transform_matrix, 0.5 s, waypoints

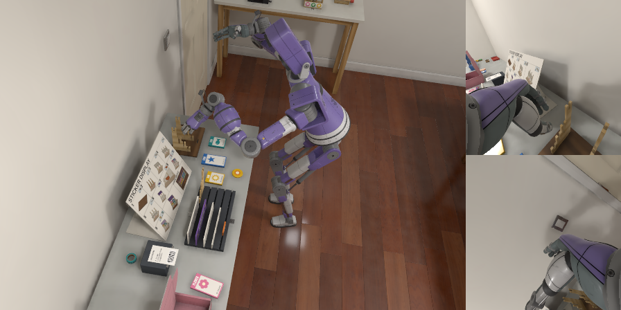R 458 -151 530, 58 81 6, 79 -54 -29, 96, tips 15 -12 123, 21 106 124, 4 106 125, -13 107 122. L 635 166 193, 37 -19 -91, -56 -83 -5, 23, tips 15 -28 125, 24 -66 125, 6 -66 125, -10 -40 66. Base. Camera 492 1613 1675, -4 -65 -76, -100 1 5
right matrix: 0.206 0.788 0.580 0.458 -0.214 -0.542 0.813 -0.151 0.955 -0.291 0.057 0.530; gripper: 0.096; thumb: 0.015 -0.012 0.123; index: 0.021 0.106 0.124; middle: 0.004 0.106 0.125; ring: -0.013 0.107 0.122
left matrix: 0.744 -0.556 0.371 0.635 -0.524 -0.830 -0.194 0.166 0.415 -0.050 -0.908 0.193; gripper: 0.023; thumb: 0.015 -0.028 0.125; index: 0.024 -0.066 0.125; middle: 0.006 -0.066 0.125; ring: -0.010 -0.040 0.066
base: 0.000 0.000 0.000

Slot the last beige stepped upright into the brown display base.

right matrix: 0.205 0.788 0.581 0.458 -0.215 -0.543 0.812 -0.152 0.955 -0.291 0.058 0.531
left matrix: 0.317 -0.930 0.186 0.591 -0.854 -0.365 -0.371 0.306 0.413 -0.042 -0.910 0.203; ring: -0.010 -0.041 0.065
